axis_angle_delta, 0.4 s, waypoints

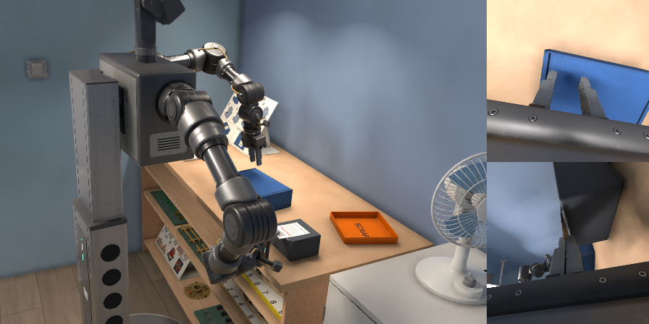R 325 -359 879, 91 42 -4, -4 -2 -100, 0. L 549 91 930, 20 1 -98, 2 -100 0, 35. Base. Camera -500 -1391 1629, 52 77 -36, 84 -54 6

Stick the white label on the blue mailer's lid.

right position: -3.9 1.3 6.0; rotation: -0.55 0.66 0.51 0.4; gripper: 0.0
left position: 0.0 0.0 0.1
base: 0.0 0.0 0.0
